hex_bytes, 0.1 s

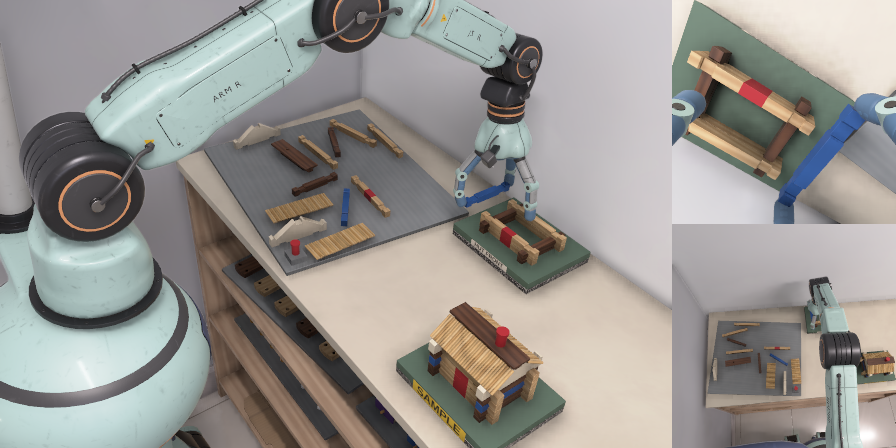R 288 731 991, 6 99 -12, -55 13 83, 118, tips 0 -71 147, 57 32 146, -56 32 146. Base. Camera 828, 0 63 78, 100 0 0

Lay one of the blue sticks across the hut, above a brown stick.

7A67B6847800800800472800800800800800800800800800800800800
